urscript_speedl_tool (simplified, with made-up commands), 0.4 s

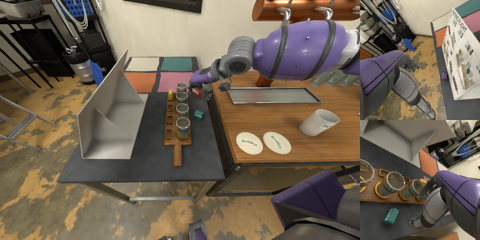R 83 326 416, 12 97 22, -86 -1 51, 40, tips 15 9 124, 15 84 125, 6 44 74, -10 41 66. L -408 142 168, 0 100 0, 34 0 -94, 96, tips 15 12 123, 21 -106 124, 4 -106 125, -13 -107 122. Base. Head -20 50. Camera 1326, 0 77 64, 100 0 0

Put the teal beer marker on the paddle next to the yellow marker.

right: speedl(in_tool([0.029, -0.024, 0.092, -0.02, -0.03, -0.12]), a=5)
right: rq_move(151)
right: set_thumb([0.000, 0.000, 0.000])
right: set_index([0.000, 0.000, 0.000])
right: set_middle([0.000, 0.000, 0.000])
right: set_ring([0.000, 0.000, 0.000])
left: speedl(in_tool([0.000, 0.000, 0.000, 0.00, 0.00, 0.00]), a=5)
left: rq_move(0)
left: set_thumb([0.000, 0.000, 0.000])
left: set_index([0.000, 0.000, 0.000])
left: set_middle([0.000, 0.000, 0.000])
left: set_ring([0.000, 0.000, 0.000])
set_base([0.000, 0.000, 0.000])
set_head([0.00, 0.00])
